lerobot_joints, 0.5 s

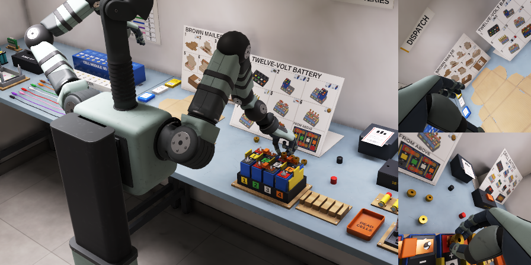R joints 139 -1 13 118 37 3 48, 494 -244 127, 0 0 -100, 71 -71 0, 14, tips 14 26 104, 20 52 105, 6 53 105, -8 36 47. L joints 170 60 50 103 84 -19 -53, 434 361 400, 0 0 -100, -100 0 0, 81, tips 13 10 103, 18 -89 104, 3 -89 105, -11 -90 102. Torso joints 740. Base. Camera -821 -1018 1087, 66 57 -50, 63 -78 -6
{"right_j1.pos": 139.2, "right_j2.pos": -0.8, "right_j3.pos": 13.2, "right_j4.pos": 118.3, "right_j5.pos": 36.9, "right_j6.pos": 3.1, "right_j7.pos": 48.0, "right_grip.pos": 17, "right_thumb_x.pos": 13.6, "right_thumb_y.pos": 26.1, "right_thumb_z.pos": 104.4, "right_index_x.pos": 20.0, "right_index_y.pos": 52.0, "right_index_z.pos": 105.4, "right_middle_x.pos": 5.5, "right_middle_y.pos": 53.3, "right_middle_z.pos": 105.1, "right_ring_x.pos": -8.3, "right_ring_y.pos": 36.2, "right_ring_z.pos": 47.3, "left_j1.pos": 170.0, "left_j2.pos": 59.8, "left_j3.pos": 50.3, "left_j4.pos": 103.0, "left_j5.pos": 84.5, "left_j6.pos": -19.3, "left_j7.pos": -53.2, "left_grip.pos": 100, "left_thumb_x.pos": 12.6, "left_thumb_y.pos": 10.3, "left_thumb_z.pos": 103.3, "left_index_x.pos": 17.7, "left_index_y.pos": -89.0, "left_index_z.pos": 104.3, "left_middle_x.pos": 3.4, "left_middle_y.pos": -89.5, "left_middle_z.pos": 105.3, "left_ring_x.pos": -10.5, "left_ring_y.pos": -90.1, "left_ring_z.pos": 102.1, "t1.pos": 739.7, "forward.pos": 0.0, "left.pos": 0.0, "turn_left.pos": 0.0}

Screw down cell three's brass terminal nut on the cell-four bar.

{"right_j1.pos": 124.6, "right_j2.pos": -8.4, "right_j3.pos": 15.0, "right_j4.pos": 85.8, "right_j5.pos": 59.9, "right_j6.pos": -45.9, "right_j7.pos": 83.8, "right_grip.pos": 1, "right_thumb_x.pos": 13.5, "right_thumb_y.pos": 34.6, "right_thumb_z.pos": 101.5, "right_index_x.pos": 18.9, "right_index_y.pos": 46.1, "right_index_z.pos": 103.6, "right_middle_x.pos": 5.5, "right_middle_y.pos": 49.3, "right_middle_z.pos": 103.3, "right_ring_x.pos": -8.2, "right_ring_y.pos": 36.2, "right_ring_z.pos": 47.2, "left_j1.pos": 170.0, "left_j2.pos": 59.8, "left_j3.pos": 50.4, "left_j4.pos": 103.1, "left_j5.pos": 84.5, "left_j6.pos": -19.3, "left_j7.pos": -53.0, "left_grip.pos": 100, "left_thumb_x.pos": 12.6, "left_thumb_y.pos": 10.3, "left_thumb_z.pos": 103.3, "left_index_x.pos": 17.7, "left_index_y.pos": -89.0, "left_index_z.pos": 104.3, "left_middle_x.pos": 3.4, "left_middle_y.pos": -89.5, "left_middle_z.pos": 105.3, "left_ring_x.pos": -10.5, "left_ring_y.pos": -90.1, "left_ring_z.pos": 102.1, "t1.pos": 739.8, "forward.pos": 0.0, "left.pos": 0.0, "turn_left.pos": 0.0}
